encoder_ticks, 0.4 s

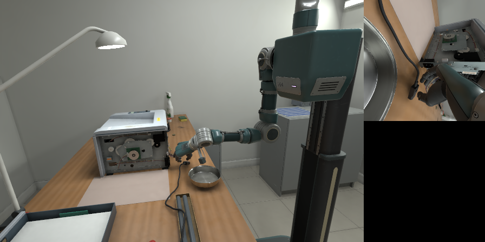R joints -2 -1 -5 98 -44 -66 5, 473 -251 45, -9 -63 -77, 99 -11 -3, 24, tips 15 27 124, 24 66 125, 6 66 126, -10 40 66, -22 39 59. Torso joints 797. Camera 562 660 530, -9 -95 -28, -99 11 -5
2020,2037,1987,3163,1553,1298,2103,24,15,27,124,24,66,125,6,66,126,-10,40,66,-22,39,59,797

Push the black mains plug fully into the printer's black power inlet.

2057,2041,1956,3121,1514,1220,2194,24,15,27,124,23,65,126,6,67,125,-10,40,65,-21,39,59,798
